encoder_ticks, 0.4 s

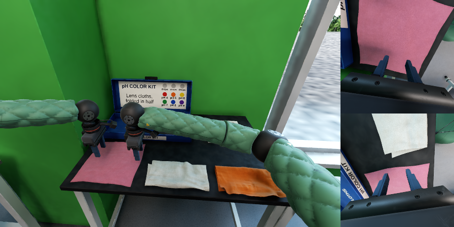R joints 75 11 -79 102 -108 100 -3, 664 188 885, 6 0 -100, -100 0 -6, 46. L joints 110 65 -120 119 88 -73 -37, 669 367 886, 6 0 -100, -100 0 -6, 46. Torso joints 604. Base. Camera 153 12 1388, 86 6 -50, 8 -100 0
2896,2169,1148,3205,824,3191,2019,46,3298,2790,683,3404,3053,1214,1622,46,604,0,0,2048

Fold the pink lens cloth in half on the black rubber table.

2877,2116,1136,3111,825,3165,1986,46,3273,2792,665,3335,3073,1220,1545,46,604,0,0,2048
